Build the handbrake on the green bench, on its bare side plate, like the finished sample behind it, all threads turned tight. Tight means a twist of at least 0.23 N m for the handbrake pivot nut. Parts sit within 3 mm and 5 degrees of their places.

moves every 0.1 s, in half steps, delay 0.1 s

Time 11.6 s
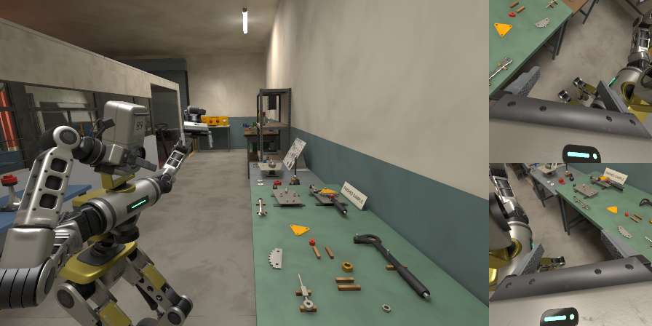C512 R421540423547550573587487452110e395574345 L446538507519570431409486461110e408552586

hold
R500498500 L500498500
R500490500e500490500 L500490500e500490500
R500480500e500480500 L500480500e500480500
R500470500e500470500 L500470500e500470500
R500462500e500462500 L500462500e500462500
R500454500e501454502 L500454500e499454498
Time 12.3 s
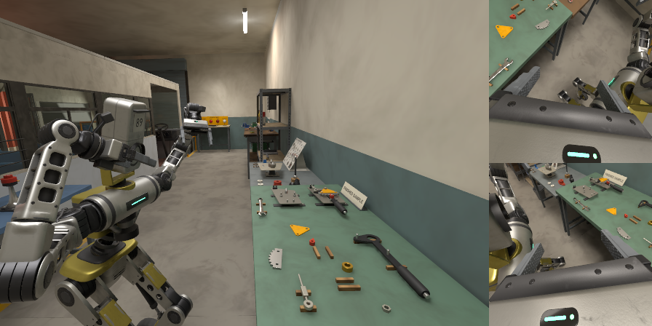C512 R421536423547550573587487452110e395570345 L447534507519570431409486461110e408548586

R500450500e504452503 L500450500e498452496
R500456500e503456501 L500456500e499456498
R500458500e500458500 L500458500e500458500
R500458500e500458500 L500458500e500458500
R500458500e500458500 L500458500e500458500
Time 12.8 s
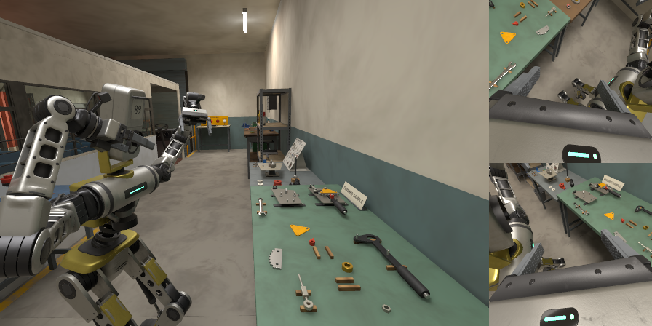C512 R421523423547550573587487452110e395557345 L446521507519570431409486461110e407535586

R500458500e500458500 L500458500e500458500
R500458500e500458500 L500458500e500458500
R500460500e499460498 L500460500e501460502
R500456500e500458500 L500458500e500458500
R500458500e500458500 L500458500e500460500
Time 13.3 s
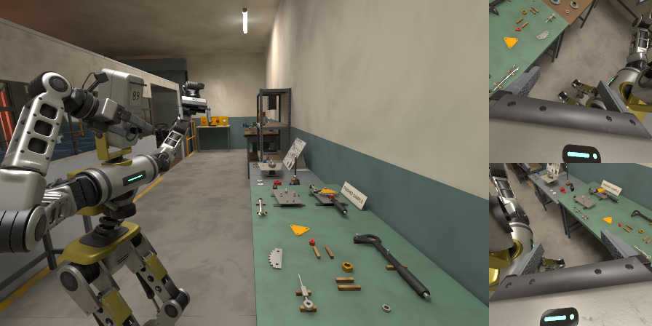C512 R421511423547550573587487452110e395545345 L446509507519570431409486461110e407524586

R500464500e499462498 L500462500e500462500
R500464500e499462498 L500462500e500462500
R500460500e500460500 L500460500e500460500
R500460500e500460500 L500460500e500460500
R500462500e500462500 L500462500e500462500
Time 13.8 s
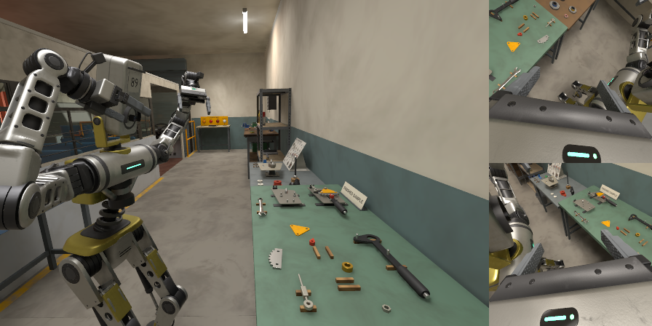C512 R421501423547550573587487452110e395534345 L446499507519570431409486461110e407512586

R500460500e500462500 L500462500e500462500
R500460500e500460500 L500462500e500462500
R500462500e500462500 L500462500e500462500
R500466500e499464498 L500464500e501464502
R500466500e496466497 L500466500e502464504
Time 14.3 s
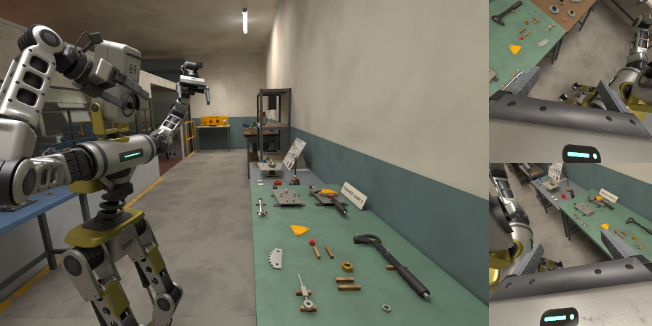C512 R421489423547550573587487452110e395523346 L446487507519570431409486461110e407502586

R500470500e495468496 L500472500e503470505
R500480500e496478497 L500480500e502478504
R500490500 L500490500
hold
hold
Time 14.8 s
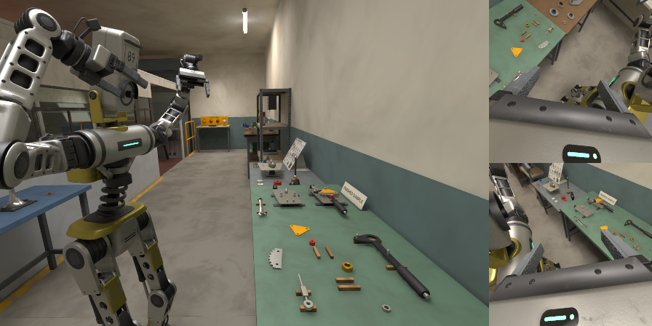C512 R421483423547550573587487452110e394517345 L446481507519570431409486461110e408495586

hold
hold
B500500504
B500500513
B500500525
R501500502 B500500537
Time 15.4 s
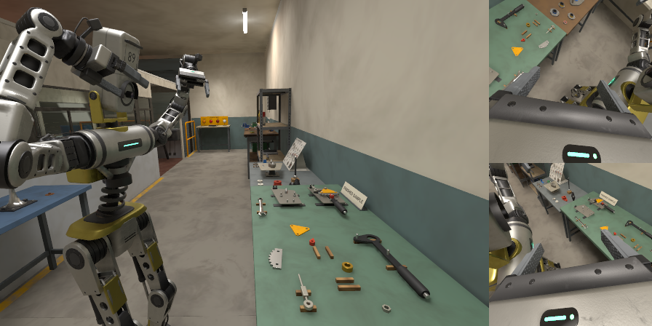C512 R422482424546550574588487454110e397516345 L446481509520570431410486460110e406495587

B500500548
B500500558
B500500565
L499500503 B500500570
B500500574
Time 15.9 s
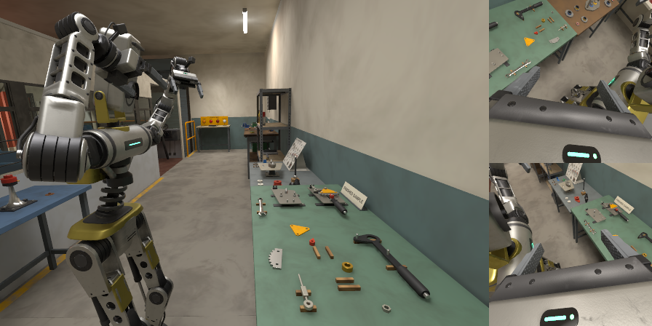C512 R429483434533550580594487469110e420517353 L438481521531570436418486445110e382495592

B500500575
B500500573
B500500570
B500500564
B500500557
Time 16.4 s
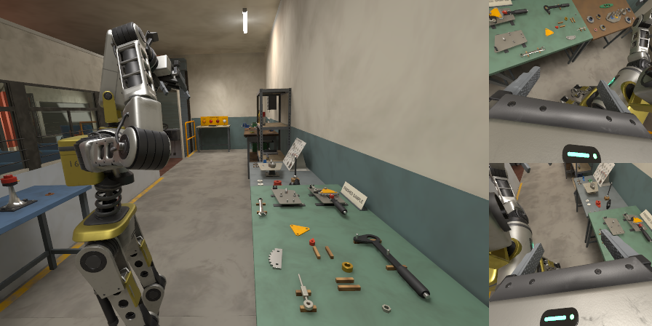C512 R437483454507550587599487499110e451517372 L419481540550570448438486423110e348495591

B500500548
B500500537
B500500525
L502500499 B500500512
L504500498 B503500503
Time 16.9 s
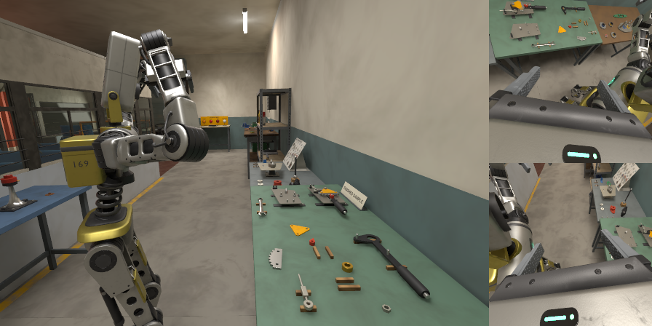C512 R439483466492550586598487516110e466516388 L407481548558570457452486413110e328495586

B510500501
B520500503
L504500503 B530500506
B539500508
B547501509
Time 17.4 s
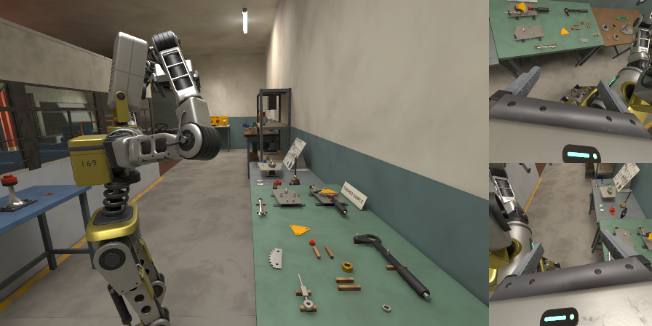C512 R446482470491549586598487517110e474516392 L413481551558570458453487413110e333495588

B554501510
B559501511
R503500501 B563500512
B565500513
B566501513
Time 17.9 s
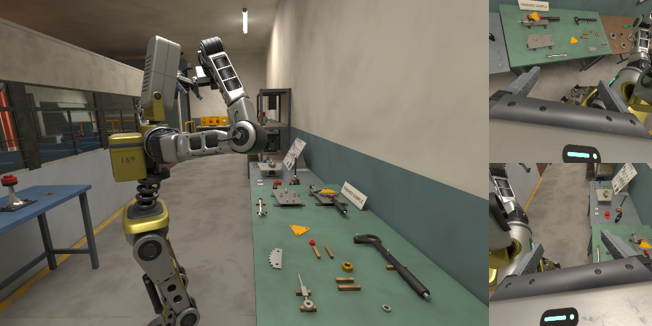C512 R474482485488550586597487521110e505516409 L437481565560570461457487411110e356495599

B566501512
B564501512
B561501512
L499500498 B556501511
B549500509
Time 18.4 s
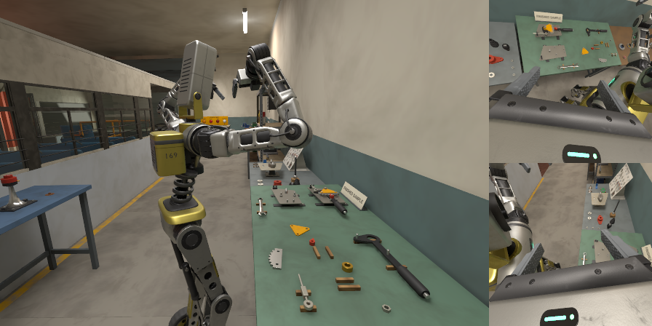C512 R506482505483550585596487526110e541516430 L466481583562570463461486409110e383495613

B542500508
B534500506
B524500505
B514500503
hold
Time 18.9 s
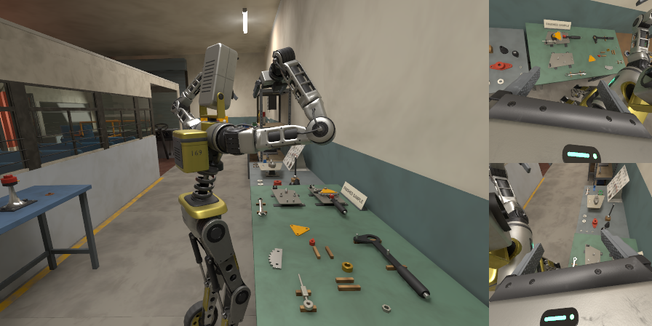C512 R525483518481550585595488529110e562516444 L483481595563570465464486408110e399495622

hold
hold
hold
hold
R523522506498510501460
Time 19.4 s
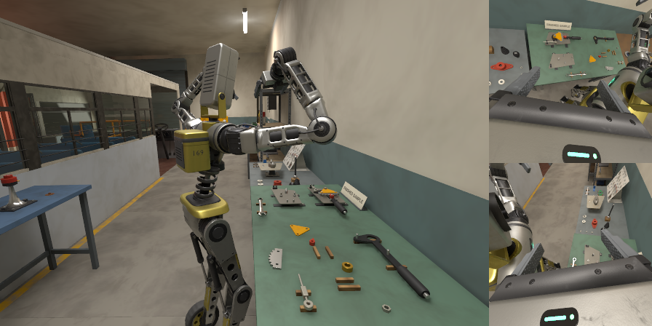C512 R525482518481550585595487529110e563516444 L483481595563570465464486408110e400495622

R550546510496522500460
R573564510492530502460
R587576507493536504478
R594584499493540504500
R596586489490542503500
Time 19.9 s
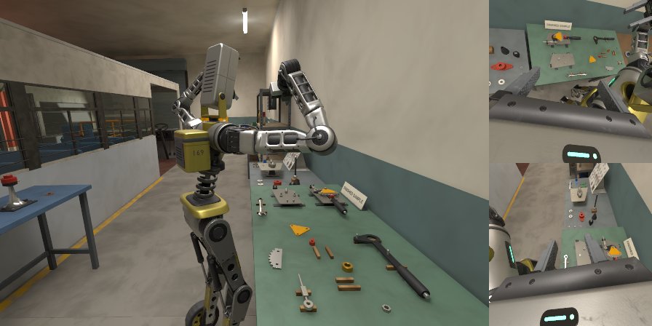C512 R540496520498553585599490508052e559525435 L483481595563570465464486408110e400495622

R595586478490542503500
R594586467491544505500
R590586456492544506500
R583584448492544506500
R576582438492544506500e390412431
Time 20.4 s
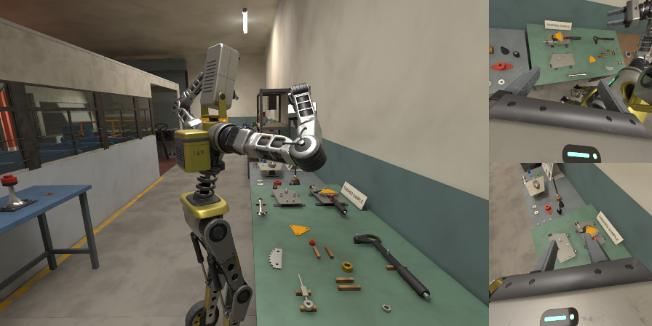C512 R566520512528560574595494469052e541528413 L483481595563570465464486408110e400495622

R571582428492544506500e406420458
R563580418493544508500
R553580412493542508500
R543580406495542507500
R534578401495540507500
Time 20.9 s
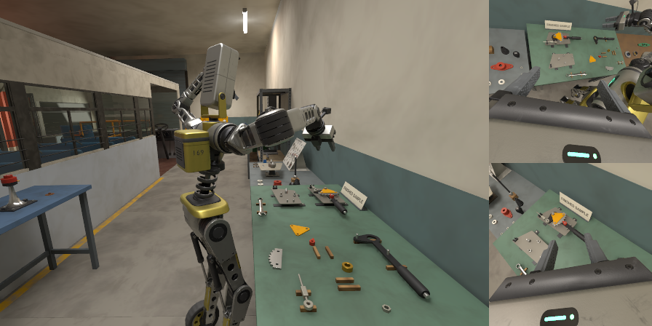C512 R585543492550568553575496434052e517509402 L483481595563570465464486408110e400495622

R524578398496540509500
R515578398496538509500
R506576398497536506500
R499576397497536506500
R488578398497536508500
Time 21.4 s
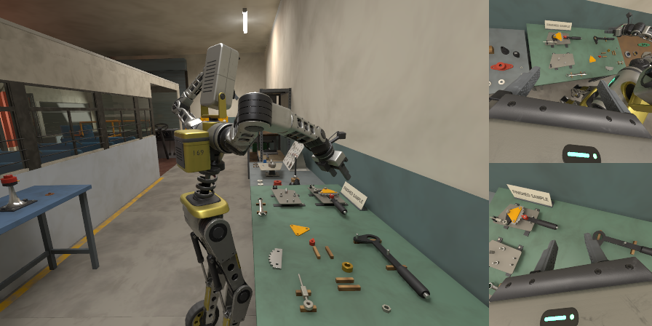C512 R590564464561574530546499411052e505500402 L483481595563570465464486408110e400495622

R482578399497534508500
R476578402497532508500
R469580406499530507500
R463580407499530507500
R459580411499528507500
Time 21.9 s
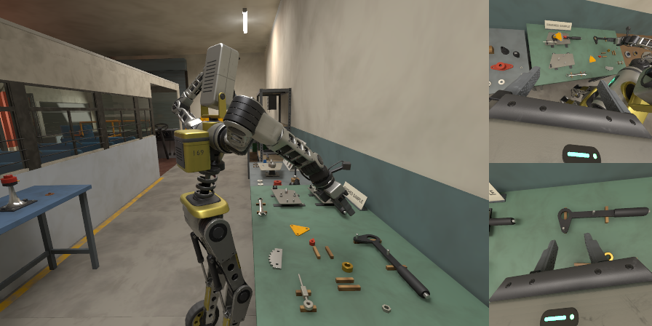C512 R584586436562578510516500401052e498503400 L483481595563570465464486408110e400495622

R456574419499526507500
R456566428499524507500
R464554444498518505500
R473540460500512504500
R485520479501508502500
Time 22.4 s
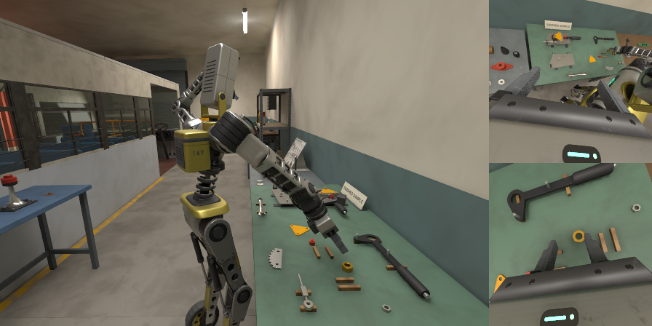C512 R573605416558581496494500400052e491512398 L483481595563570465464486408110e400495622

R495506494
hold
hold
hold
R513520500
R526538498498498501500
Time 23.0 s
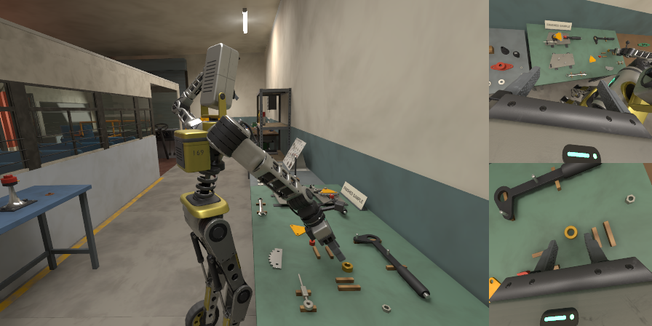C512 R570608413557582495490500400052e489514398 L483481595563570465464486408110e400495622

R529542499
R524538499
R520532499
R517524498
R511514499
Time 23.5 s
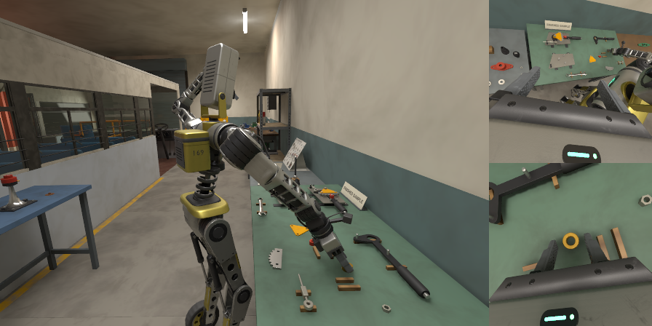C512 R577618412557582495491500400052e497523397 L483481595563570465464486408110e400495622

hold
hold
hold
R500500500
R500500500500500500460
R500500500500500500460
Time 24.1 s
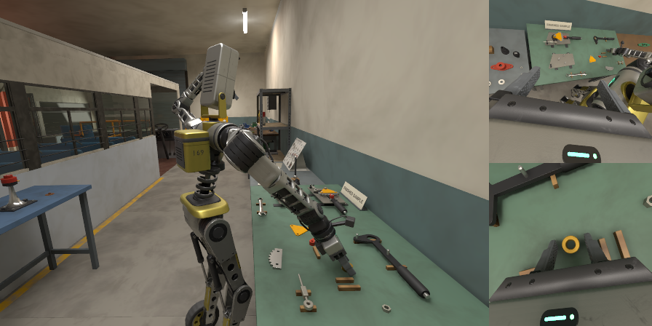C512 R578620412557582494491500400052e499524397 L483481595563570465464486408110e400495622

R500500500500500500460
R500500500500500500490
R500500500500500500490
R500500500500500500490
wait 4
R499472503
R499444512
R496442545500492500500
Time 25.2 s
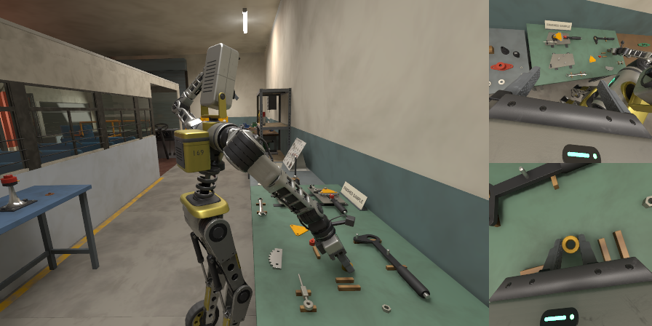C512 R579617412557582494491500400031e498523397 L483481595563570465464486408110e400495622

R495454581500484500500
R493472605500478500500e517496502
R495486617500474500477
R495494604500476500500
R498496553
